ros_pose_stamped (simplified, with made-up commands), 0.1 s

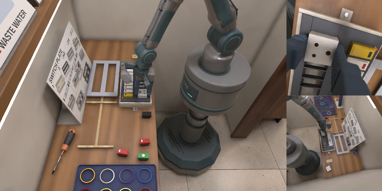R 463 -30 918, 10 -3 -99, 91 -40 10, 44. Base. Camera 766 616 1731, -30 -57 -76, -91 42 4
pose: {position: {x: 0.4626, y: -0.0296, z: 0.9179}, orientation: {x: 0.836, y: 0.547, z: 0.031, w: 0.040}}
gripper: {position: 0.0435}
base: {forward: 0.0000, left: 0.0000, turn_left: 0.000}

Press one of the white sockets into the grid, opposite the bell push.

pose: {position: {x: 0.4625, y: -0.0295, z: 0.9078}, orientation: {x: 0.836, y: 0.547, z: 0.032, w: 0.040}}
gripper: {position: 0.0337}
base: {forward: -0.0001, left: -0.0001, turn_left: 0.000}
